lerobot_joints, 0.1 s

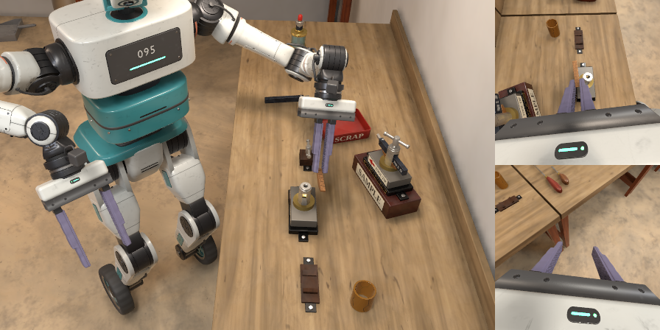R joints -30 117 34 121 -99 55 56, 519 -318 174, 59 0 -81, 0 -100 0, 75. L joints 54 40 -28 98 -111 93 1, 575 211 136, 40 -40 -83, -59 -80 10, 11. Torso joints 345. Base. Camera 1167 -468 979, -57 44 -69, 61 80 1
{"right_j1.pos": -30.3, "right_j2.pos": 117.5, "right_j3.pos": 34.5, "right_j4.pos": 121.1, "right_j5.pos": -98.8, "right_j6.pos": 55.2, "right_j7.pos": 56.0, "right_grip.pos": 59, "left_j1.pos": 53.7, "left_j2.pos": 40.0, "left_j3.pos": -27.6, "left_j4.pos": 97.8, "left_j5.pos": -111.1, "left_j6.pos": 93.0, "left_j7.pos": 1.0, "left_grip.pos": 9, "t1.pos": 345.0, "forward.pos": 0.0, "left.pos": 0.0, "turn_left.pos": 0.0}

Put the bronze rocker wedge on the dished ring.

{"right_j1.pos": -30.3, "right_j2.pos": 117.5, "right_j3.pos": 34.5, "right_j4.pos": 121.2, "right_j5.pos": -98.9, "right_j6.pos": 55.3, "right_j7.pos": 56.1, "right_grip.pos": 59, "left_j1.pos": 45.5, "left_j2.pos": 47.6, "left_j3.pos": -22.9, "left_j4.pos": 107.4, "left_j5.pos": -107.8, "left_j6.pos": 90.6, "left_j7.pos": 0.2, "left_grip.pos": 0, "t1.pos": 345.0, "forward.pos": -0.1, "left.pos": 0.0, "turn_left.pos": 0.0}
